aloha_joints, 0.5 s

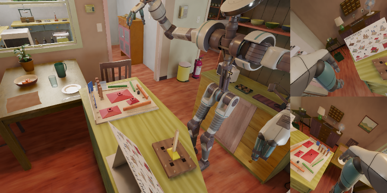R joints 3 78 56 105 85 -103 5, 435 -658 527, 0 1 -100, 100 1 0, 119, tips 21 -14 152, 30 130 154, 6 130 155. L joints 110 93 -89 105 -103 66 -154, 579 633 347, 0 0 -100, -98 -20 0, 15, tips 21 -33 153, 23 -83 155, 8 -54 93. Torso joints 552. Base. Camera 1108 766 822, -40 -72 -56, -88 47 2
[1.918, 1.621, -1.547, 1.839, -1.801, 1.159, -2.685, 0.13, 0.021, -0.033, 0.153, 0.023, -0.083, 0.155, 0.008, -0.054, 0.093, 0.060, 1.362, 0.973, 1.837, 1.483, -1.790, 0.093, 1.00, 0.021, -0.014, 0.152, 0.030, 0.130, 0.154, 0.006, 0.130, 0.155, 0.552, 0.000, 0.000, 0.000]

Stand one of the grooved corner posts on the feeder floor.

[1.918, 1.621, -1.547, 1.840, -1.802, 1.159, -2.683, 0.12, 0.021, -0.033, 0.153, 0.023, -0.082, 0.155, 0.008, -0.054, 0.093, 0.060, 1.362, 0.973, 1.836, 1.483, -1.789, 0.093, 0.72, 0.021, -0.014, 0.152, 0.022, 0.129, 0.153, 0.008, 0.055, 0.099, 0.552, 0.000, 0.000, 0.000]
